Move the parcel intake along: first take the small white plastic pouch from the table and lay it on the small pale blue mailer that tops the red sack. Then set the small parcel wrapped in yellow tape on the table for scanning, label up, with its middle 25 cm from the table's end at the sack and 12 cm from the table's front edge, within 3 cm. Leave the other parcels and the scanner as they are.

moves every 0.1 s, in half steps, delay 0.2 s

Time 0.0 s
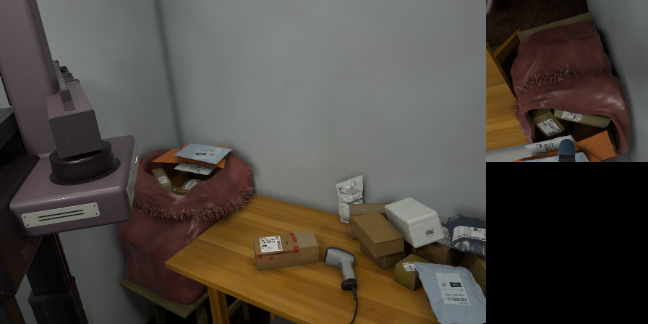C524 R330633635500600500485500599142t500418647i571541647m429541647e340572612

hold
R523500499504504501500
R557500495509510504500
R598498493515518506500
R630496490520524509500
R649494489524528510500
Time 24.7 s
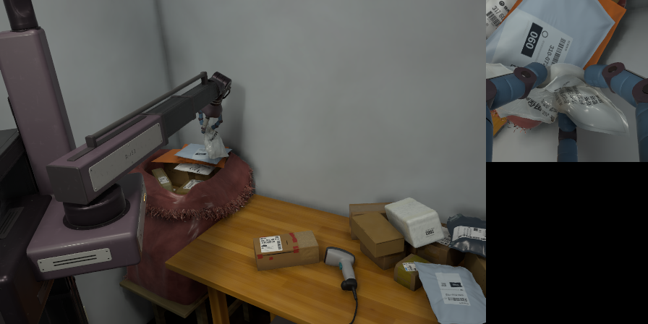C524 R442653702463584539529471591039t500472648i521513647m474516648e459601651

R422510549491474494500
R454506530495484497500
R478502513
hold
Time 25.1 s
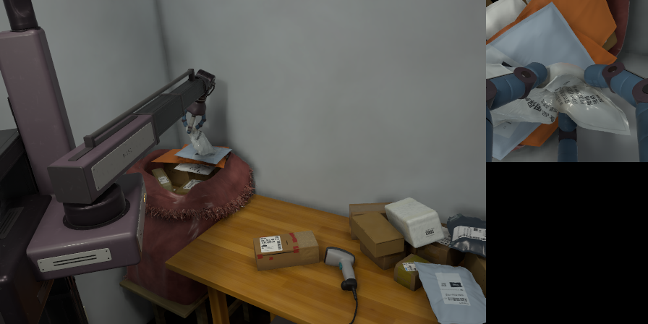C524 R425655713460588525509477597039t500472648i521513647m474516648e443601673

hold
hold
hold
hold
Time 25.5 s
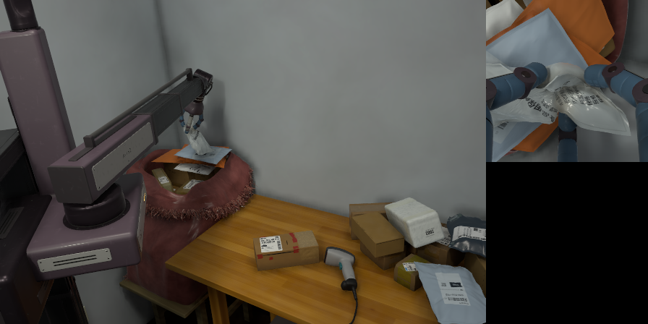C524 R424655713460588524508477597039t500472648i521513647m474516648e442601674

R500506500e500508498
R500520500e500522498
R500540500e500538500
R502556500e498550501
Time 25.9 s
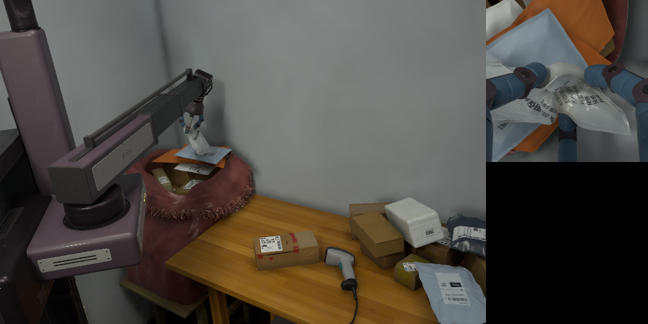C524 R424657713460588524508477597039t500472648i521513647m474516648e442602674

R500568500e495556503
R500568500e495556503
R500564498e496556501
R500562498e500556498
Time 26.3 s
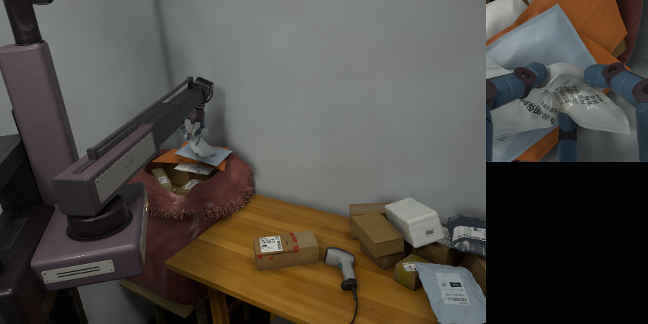C524 R424666713461589524508477597039t500472648i521513647m474516648e442612674

R500554498e503554497
R500538500e505542497
hold
hold
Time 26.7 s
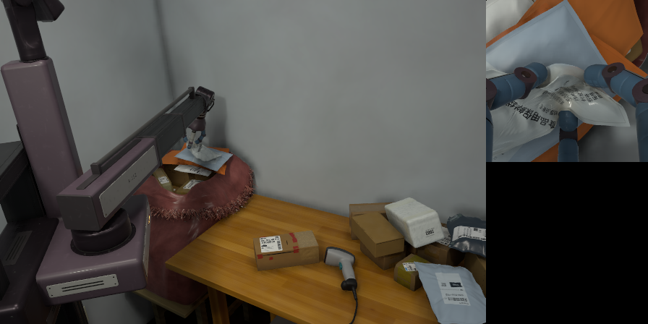C524 R424676713460589524508477597039t500473648i521513647m475516648e442621674

hold
hold
Rt500494499i508505500m493502499
Rt500477500i515509501m482508501
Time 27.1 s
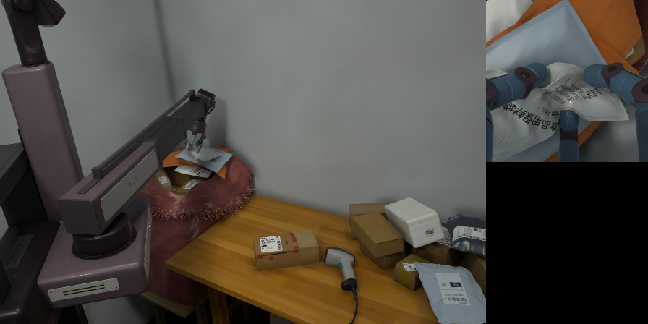C524 R424676713460588524508477597038t500473648i521512647m476517648e442622674

Rt500468501i522512503m477511502
Rt500476500i522512501m477511499
Rt500485500i522512499m478511497
Rt500489500i518510499m484508497
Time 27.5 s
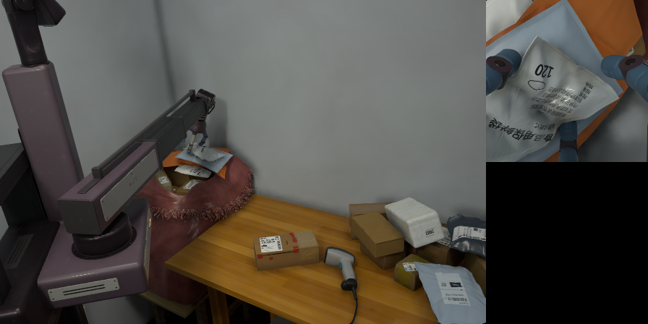C524 R424676713460588524508477597093t500441649i542524650m452529650e442622674

Rt500490500i512507499
Rt500490499i509506499
Rt500490499i508505499
Rt500491498i508504499
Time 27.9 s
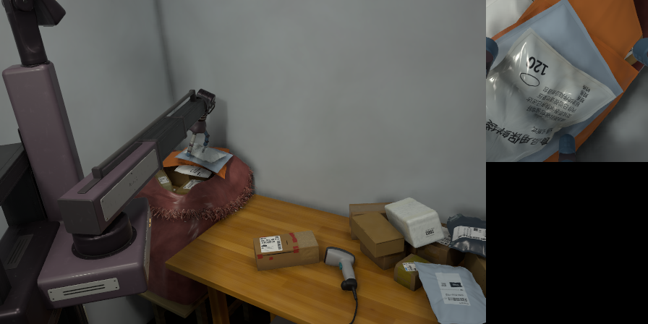C524 R424676713460588525508477597126t500429649i559534649m437537647e442622674

Ri507504499
Rt500499499i505503499
hold
R500498500501500502500
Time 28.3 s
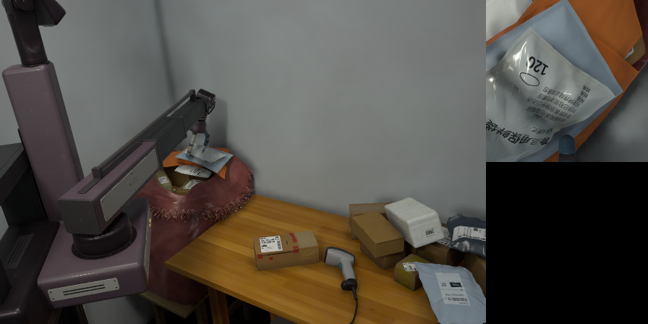C524 R424676713460588525508477597141t500419647i570540647m436537647e442622674

R502484499509500513500
R505468497517500525500
R513446489526502539500
R522432477528506544500
R550436444526518539500
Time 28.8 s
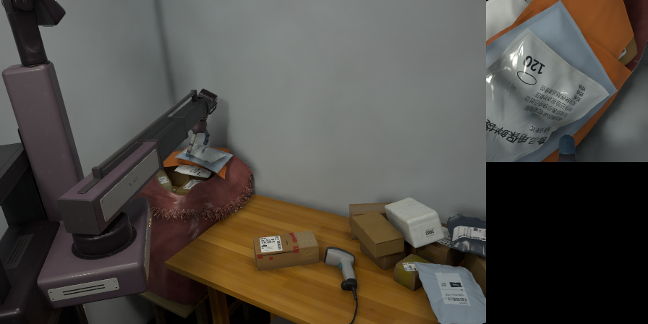C524 R424674713455585528510473596141t500420647i571541647m436537647e446622671

R579452412518528527500
R599472390509534514500
R605486381504538507500
R605496381499538504500
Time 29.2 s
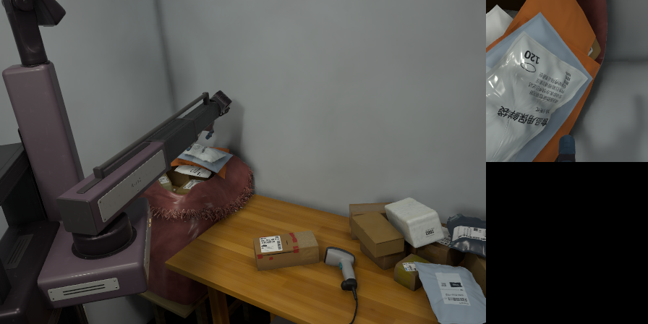C524 R431663706441567544525463590141t500420647i571541647m436537647e459622655

R607502380498538501500
R607508380494538499500
R607510382493538496500
R605512381493538496500
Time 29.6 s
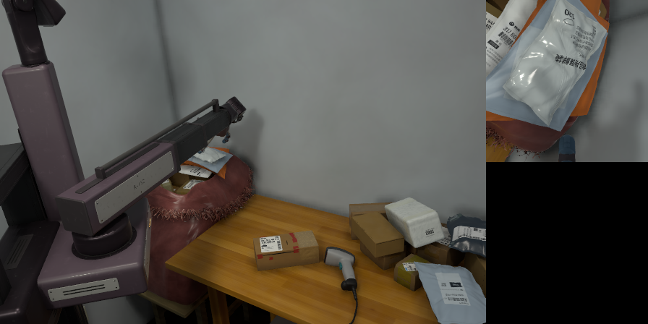C524 R453662683451565559548464580141t500420647i571541647m436537647e472622622

R607514382491538496500
R607514382490538498500
R606514384490540498500
R604514383490540498500
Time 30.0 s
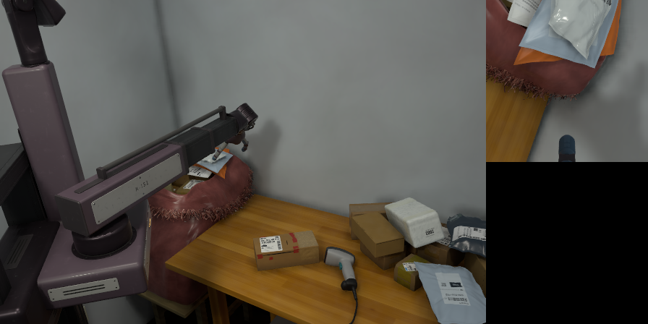C524 R470663665465568565563466570141t500420647i571541647m436537647e477622605

R604514383490538500500
R606514384490538500500
R606512384490538500500
R607512382492540500500
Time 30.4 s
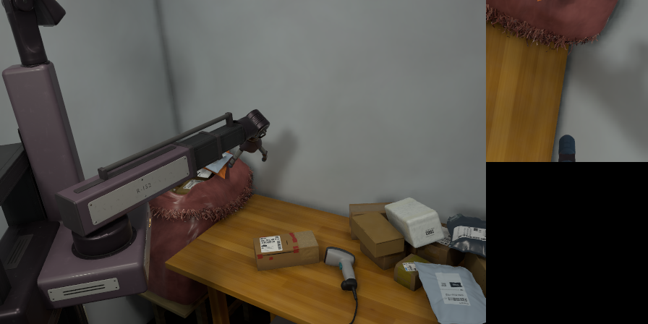C524 R491666642483572567579469553141t500420647i571541647m436537647e486622581

R607510382492540500500
R606508384494538501500
R606504384498538501500
R606500384500538502500
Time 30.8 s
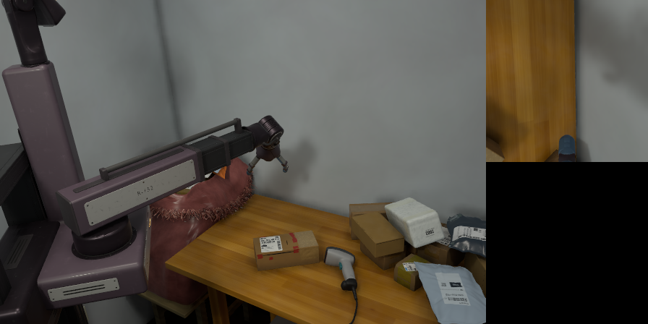C524 R511668622498575566589472535141t500420647i571541647m436537647e494622564

R607498382502540500500
R606496384502540500500
R606496384502540500500
R606496384502538500500
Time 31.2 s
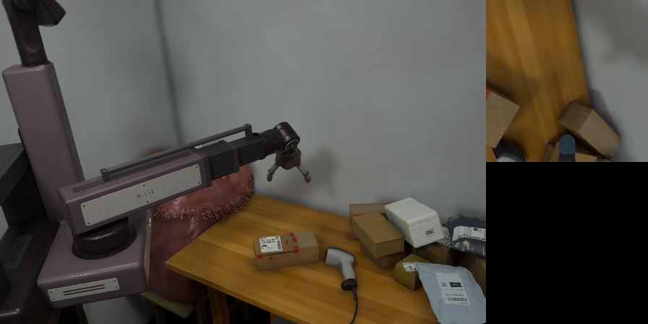C524 R528668604510575565595473516141t500420647i571541647m436537647e500622551

R606496384502538500500
R606496384502538500500
R606496384502540499500
R606496384502540499500
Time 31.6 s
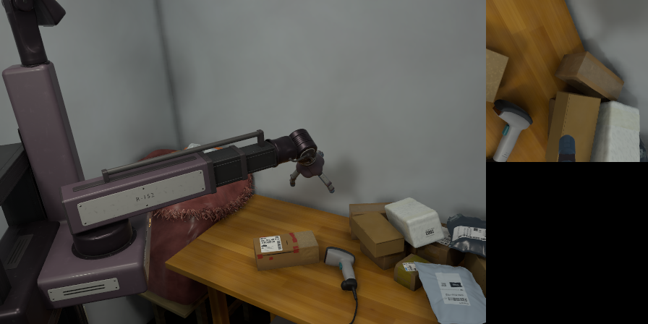C524 R547667584525574562596474493141t500420647i571541647m436537647e509622536

R606496384502540499500
R606496384504538499500
R608496384504538499500
R606496384502540499500
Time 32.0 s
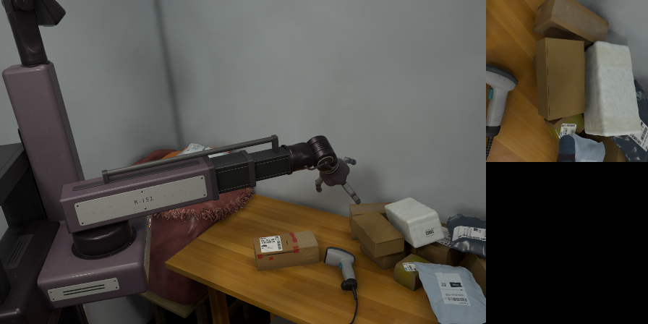C524 R566667563539573556592474470141t500420647i571541647m436537647e518622522

R606496386502540499500
R598496392502536499500
R591496403502532499500
R575496417502528499500
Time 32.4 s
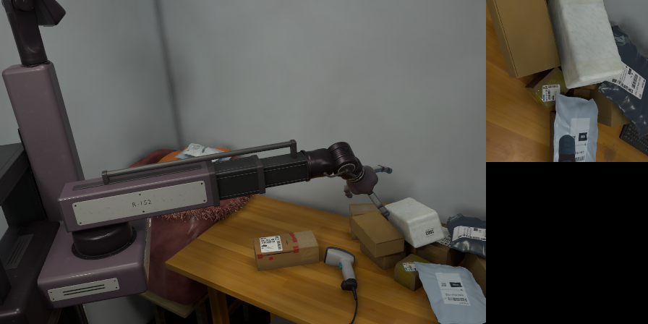C524 R586666543551572547582475449141t500420647i571541647m436537647e530622510

R561498434500522498500
R536498461500514498500
R517500481
hold
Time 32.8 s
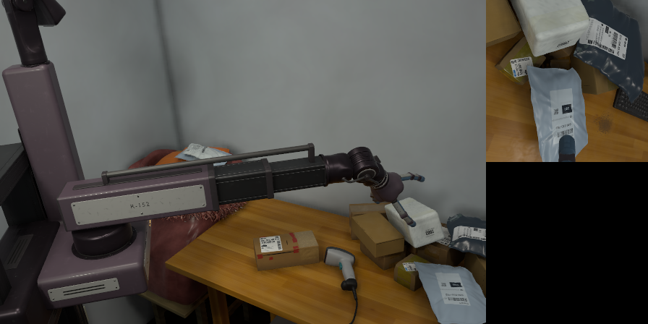C524 R600665528559571539572475435141t500420647i571541647m436537647e539622501

hold
R500500500
Rt500502500m508496500
Rm513493502
Rt500501500m513493501
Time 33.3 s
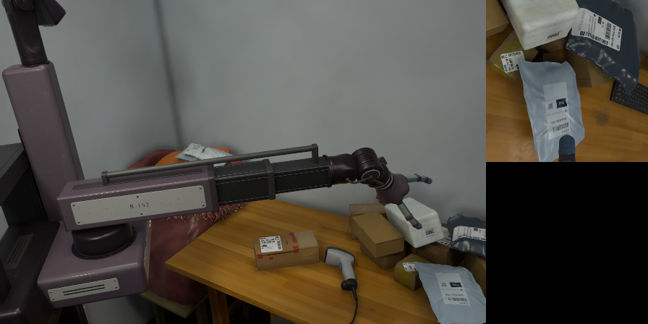C524 R603665525560571537570475433141t500420647i571541647m436537647e540622500

Rm511493500
Rm508495499
hold
hold
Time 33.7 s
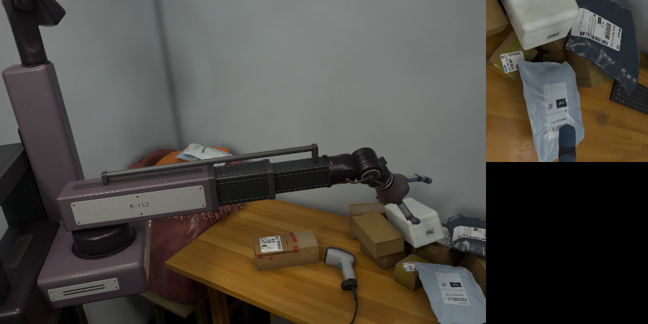C524 R603665525561571537570475433127t500422647i571541647m453527647e540622500

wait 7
R500502500
R500508500
R500518500e500518500
R500530500e502528500
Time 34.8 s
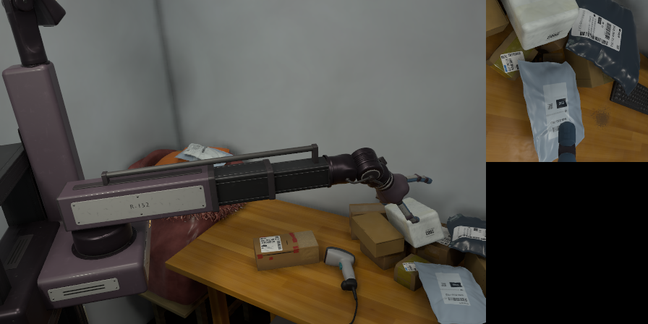C524 R602666525561570537570475433126t500422647i571541647m455526647e540622500

R500540500e502538500
R500550500e502546500
R500558500e503552503
R500568500e507556504
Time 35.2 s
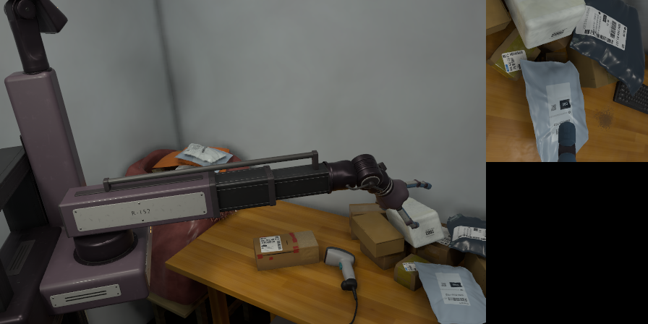C524 R602671525561570537570475433126t500422647i571541647m455526647e540626500

R500570500e507556504
R500568500e505556503
R500564500e504556501
R500562500e502556500
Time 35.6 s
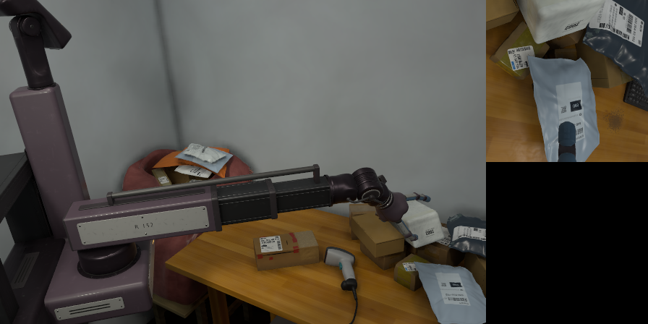C524 R602683525559572536570475434126t500422647i571541647m455526647e541638501

R500564500503500497500e502556500
R500564500e502556500
R500564500e502556500
R500564498e502556500
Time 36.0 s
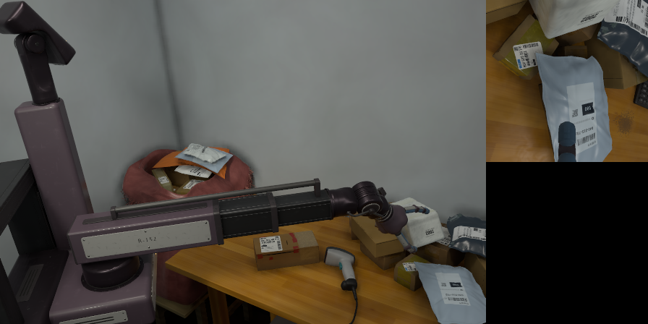C524 R602693525559572536571475434126t500422647i571541647m455526647e541648501

R500564498e502556500
R500564500e502556500
R500562500e500556502
R500562500e500556502
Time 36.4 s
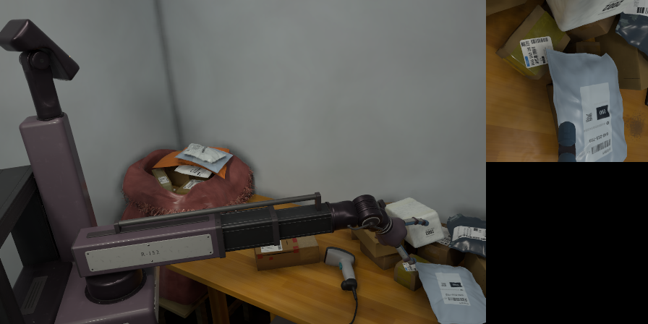C524 R602703525559572536571476434126t500422647i571541647m455526647e541658501

R500564500e501556502
R500562500e500556500
R500562500e500556502
R500560500e500556500
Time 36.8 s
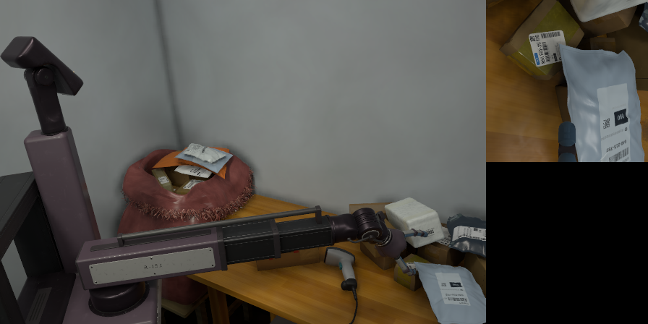C524 R602711525559572536571476433126t500422647i571541647m455526647e541666501

R500562500e500556500
R500562500e502556500
R500564500e501556502
R500560500e500556500
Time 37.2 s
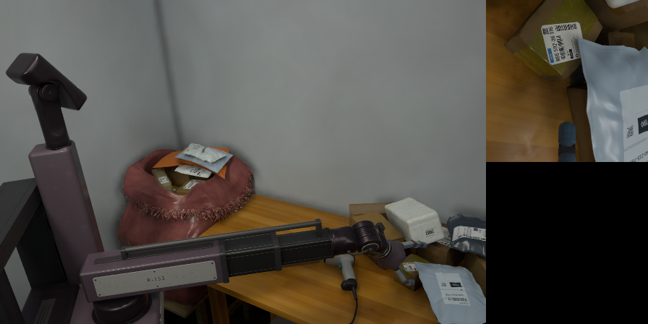C524 R602723525559572536571475433126t500422647i571541647m455526647e541678501

R500554500e496556499
R500542500e494548499
R500530500e496534499
R500516500
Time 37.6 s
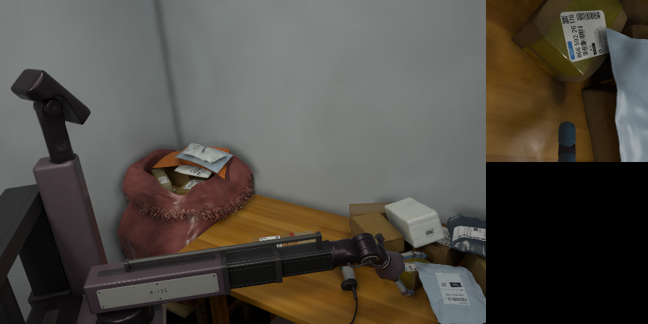C524 R602731525560571537570475433126t500422647i571541647m455526647e541686501

hold
hold
R504502501
R516502512
R533502524498498500500
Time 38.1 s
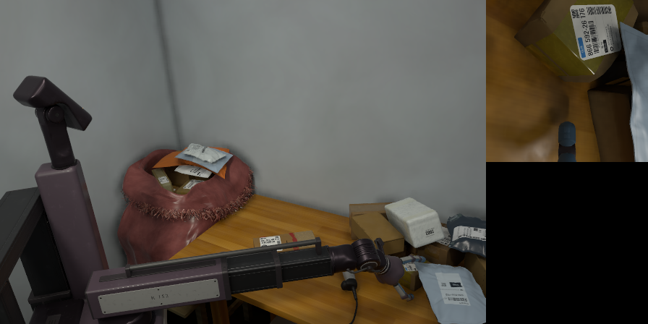C524 R603734525560571537570475433126t500422647i571541647m455526647e541690500

R547500534
R555500538498498500500
R549500536
R538500530498498500500
